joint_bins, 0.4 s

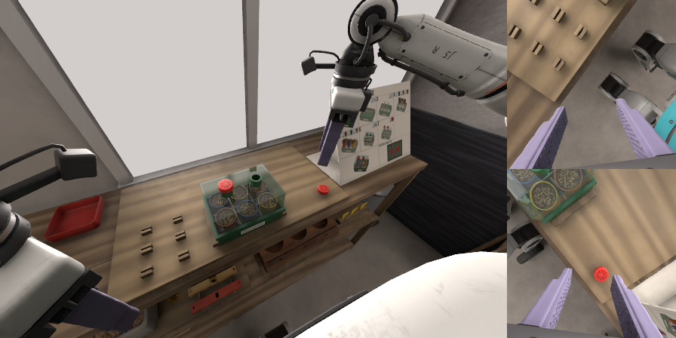R joints 113 67 -89 107 -74 107 -6, 402 -341 985, 0 1 -100, 74 -67 -1, 56. L joints 117 43 -89 134 -63 90 49, 274 136 950, 0 0 -100, -67 -74 0, 70. Torso joints 268. Base. Camera 147 -33 1245, 69 -29 -66, -39 -92 0

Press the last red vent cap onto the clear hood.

102 156 120 136 103 104 102 111 128 128 128 128 128 128 128 140 128 128 128 128
